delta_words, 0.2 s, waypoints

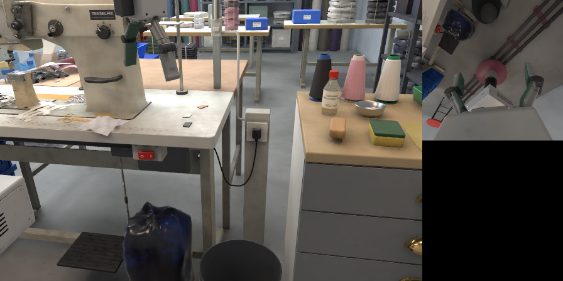R -119 148 653, 0 100 5, 65 3 -76, 126. Base. Camera 1173, -1 41 91, 100 2 0

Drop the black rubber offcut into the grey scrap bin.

hold
